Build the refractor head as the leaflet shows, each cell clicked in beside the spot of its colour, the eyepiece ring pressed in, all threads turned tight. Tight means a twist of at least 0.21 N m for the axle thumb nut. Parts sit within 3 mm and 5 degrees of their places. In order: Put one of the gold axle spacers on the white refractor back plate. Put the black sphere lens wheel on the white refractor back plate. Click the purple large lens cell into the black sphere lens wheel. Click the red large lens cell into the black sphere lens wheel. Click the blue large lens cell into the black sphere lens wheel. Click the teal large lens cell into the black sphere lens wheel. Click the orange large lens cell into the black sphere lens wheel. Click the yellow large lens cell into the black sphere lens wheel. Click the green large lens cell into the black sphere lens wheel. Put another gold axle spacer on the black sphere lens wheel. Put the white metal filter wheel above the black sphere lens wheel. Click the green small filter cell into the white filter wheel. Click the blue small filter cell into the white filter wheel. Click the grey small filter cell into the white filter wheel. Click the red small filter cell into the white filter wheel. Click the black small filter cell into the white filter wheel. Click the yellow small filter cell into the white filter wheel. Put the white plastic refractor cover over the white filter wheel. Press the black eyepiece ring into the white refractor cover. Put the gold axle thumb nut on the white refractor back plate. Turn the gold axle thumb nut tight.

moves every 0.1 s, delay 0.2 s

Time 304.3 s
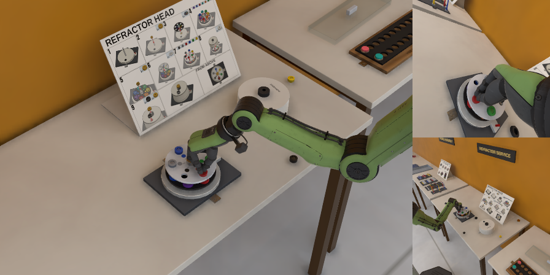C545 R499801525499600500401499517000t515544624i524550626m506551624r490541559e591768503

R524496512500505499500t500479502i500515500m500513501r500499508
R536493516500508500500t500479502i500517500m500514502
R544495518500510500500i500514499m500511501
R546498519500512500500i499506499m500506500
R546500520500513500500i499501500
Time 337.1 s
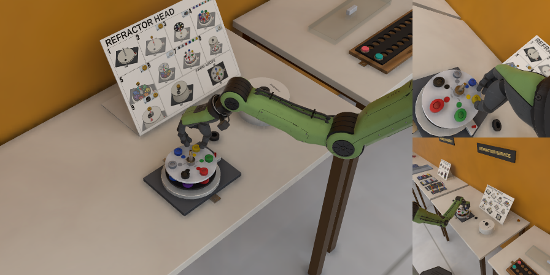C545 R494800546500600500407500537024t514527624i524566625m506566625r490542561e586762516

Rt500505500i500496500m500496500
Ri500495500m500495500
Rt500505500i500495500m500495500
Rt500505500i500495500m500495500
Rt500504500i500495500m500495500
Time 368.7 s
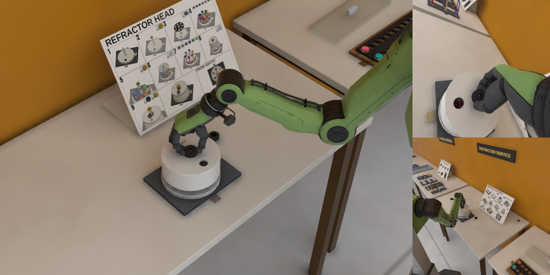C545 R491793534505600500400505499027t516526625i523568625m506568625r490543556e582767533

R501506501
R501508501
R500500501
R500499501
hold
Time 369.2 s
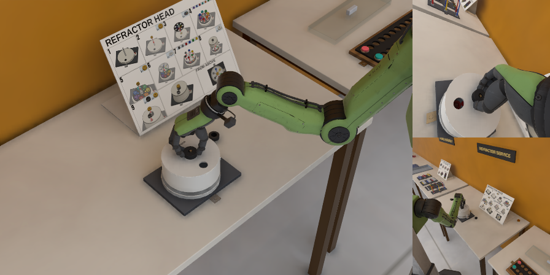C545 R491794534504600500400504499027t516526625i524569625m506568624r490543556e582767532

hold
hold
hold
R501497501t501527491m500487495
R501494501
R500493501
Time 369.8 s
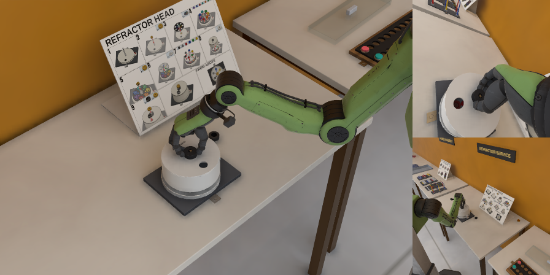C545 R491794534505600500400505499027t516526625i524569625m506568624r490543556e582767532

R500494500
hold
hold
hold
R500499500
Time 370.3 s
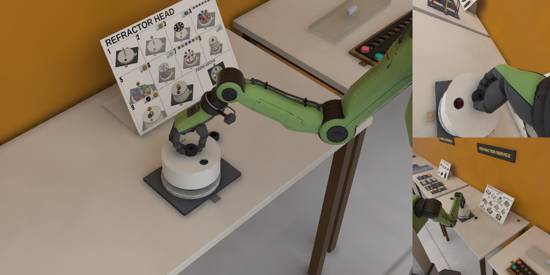C545 R491792534505600500400505499027t516526624i523569625m506568625r490543556e582767533

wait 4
R500499499
hold
hold
Rt500527491i499487496
hold
hold
hold
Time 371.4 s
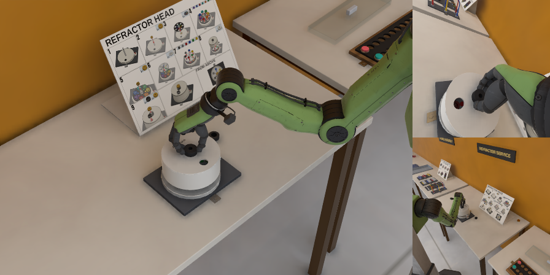C545 R491792534505600499400505499027t515526624i524568625m506568625r490543556e582767532

hold
R501499499500500501500
Rt504527491
R501499499500500501500
hold
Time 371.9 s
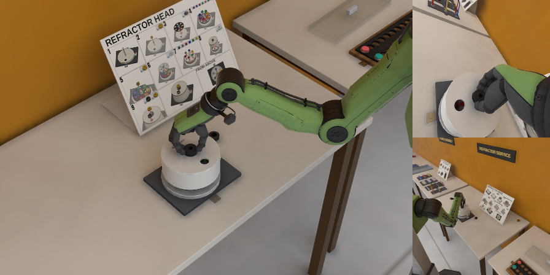C545 R491792534505600499400505499027t513526624i525568625m506569625r490543556e582767532

R500499500500500501500
R500499500
R500501500
R501503500
R501504500
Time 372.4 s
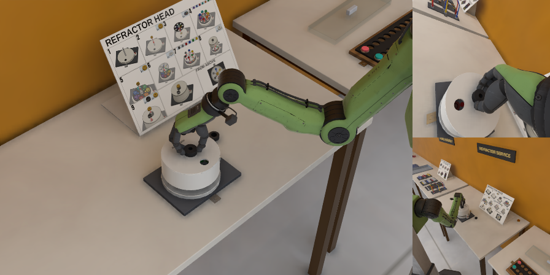C545 R491792534503600499400503499027t514526624i525568625m506568625r490543556e583767532

R500504500
R500504500
R500505500
R501506500
R501506500
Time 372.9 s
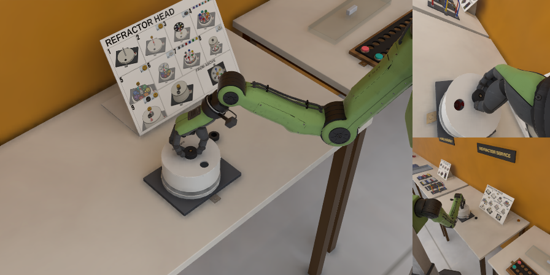C545 R491794534503600499400503499027t514526624i525568625m506568625r490543556e583768532

R501506500
R500499500
hold
hold
hold
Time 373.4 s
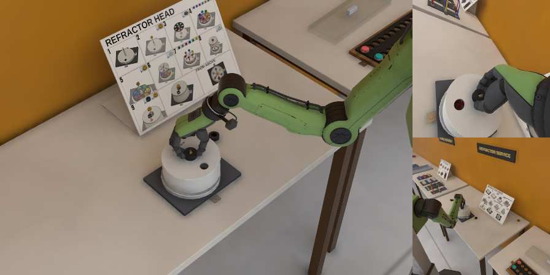C545 R491795533503600500400503499027t515527624i525569625m506569625r490543556e584768532

hold
hold
R501494500
R501490500
R500490500t504526491i497486496
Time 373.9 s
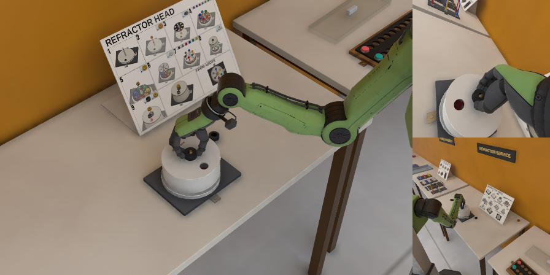C545 R491795534503600500400503499027t515527624i525569625m506569625r490543556e584768532

R500493499
hold
hold
hold
hold
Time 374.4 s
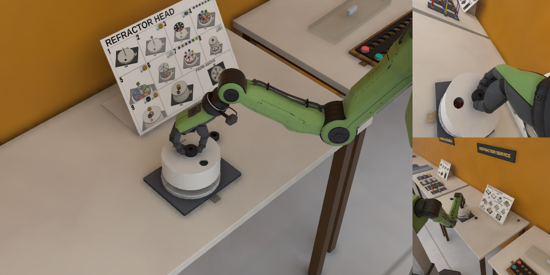C545 R491792534503600499400503499027t516526624i524569625m506568625r490543556e583767532

hold
Rt501527491
R500499500
hold
R500499500500500501500
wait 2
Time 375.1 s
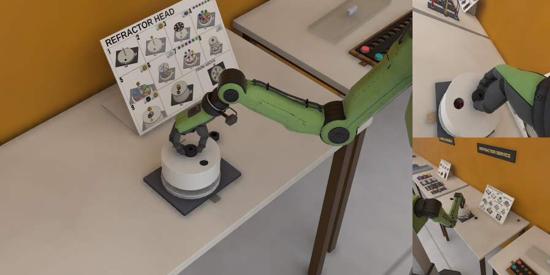C545 R491792534503600499400503499027t516526624i524569625m506568625r490543556e583767532

hold
R500500500501500501500
R500501500
R501502500500500500500
R500503500
R500504500
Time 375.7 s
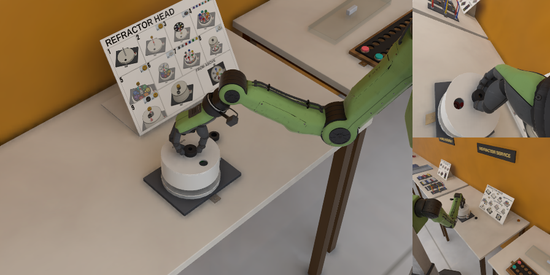C545 R491792534501600500400501499027t515526624i524569625m506568625r490543556e584768532

R500504500
R500504500
R500504500
R500505500
R500505500
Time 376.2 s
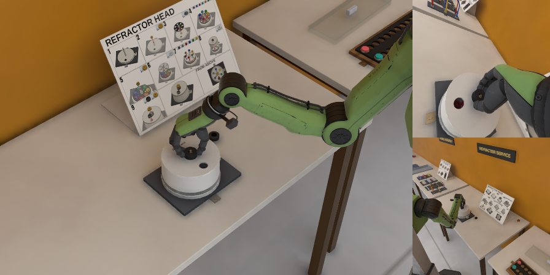C545 R491795534501600500400501499027t516526624i524569625m506568625r490543556e584768532

R500505500
R500503500
R500502500
hold
hold
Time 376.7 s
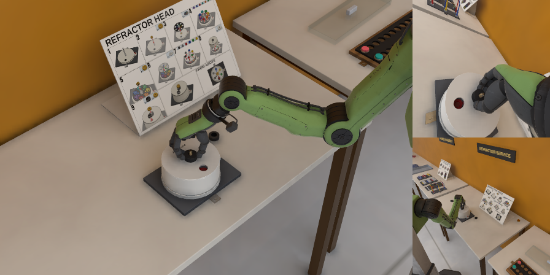C545 R491797534501600500400501499027t516526624i524569625m506568625r490543556e585768532

R500500500
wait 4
Rt501527491m500487496
Rt500514496i499493498m500493498
Rt501500500i500499500m500499500
Rt500498500i500501500m500501500
Rt500498500i500503500m500503500
Rt500497500i500504500m500504500
Rt500494500i500505500m500505500r500499502
Rt500496500i500503500r500498506
Ri500501500m500501500r500497507
R501496503500501500500t499500500r500498506
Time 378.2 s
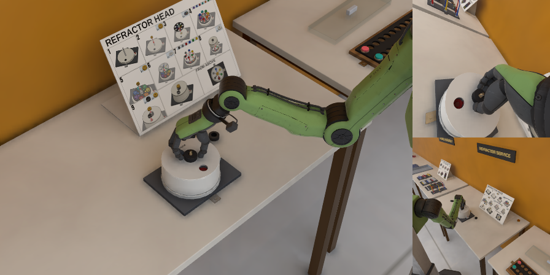C545 R491797534501600500400501499037t516521625i524573625m506573625r490543557e585768532

R503488508500503500500r500499504
R507485518500506500500
R512489531500511501500
R516494540500515501500r500500501
R518497545500517500500
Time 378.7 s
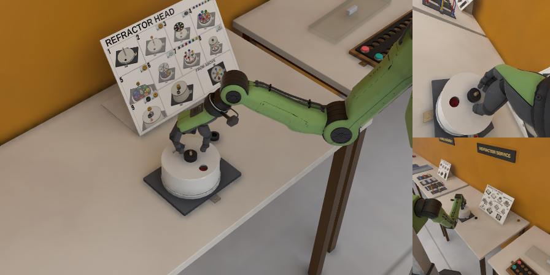C545 R493793538501600500400501504040t515519625i524575625m506574625r490540565e585769535

R518499546500517500500
R518502546500518500500
R517510544500517500500
R516521540501514500500
R512529530501509500500
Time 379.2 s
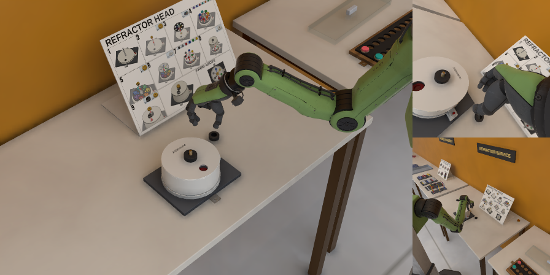C545 R501792558500600499405500531040t515519625i524575625m506574625r490540566e593771550

R506529516
R502524506
R501515502
R500507500
R500503500
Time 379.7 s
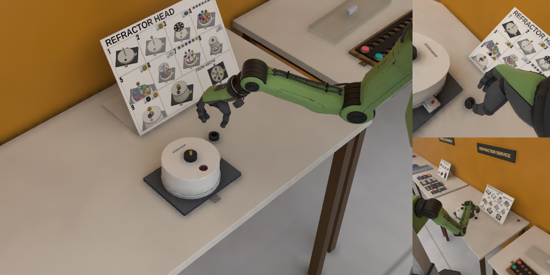C545 R507805574500600500412500548040t515519625i524575625m506574625r490540566e601772557

hold
hold
hold
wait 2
R500509499500499500500
R500518499500498500500
